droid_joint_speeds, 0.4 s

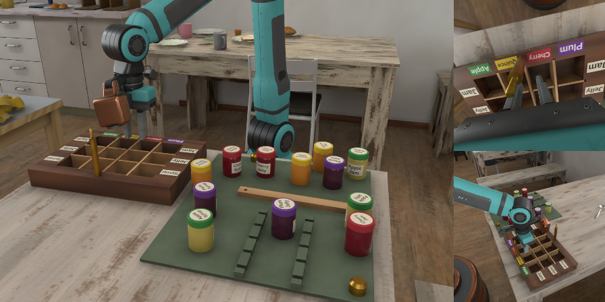R joints 16 1 112 0 66 -27, 621 -161 73, 1 0 -100, -19 98 0, 28. Camera 1388 471 467, -82 -40 -42, -44 90 -1

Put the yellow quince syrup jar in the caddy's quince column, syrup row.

[-0.33, 0.00, -0.19, -0.01, 0.19, 0.42, 0.46]
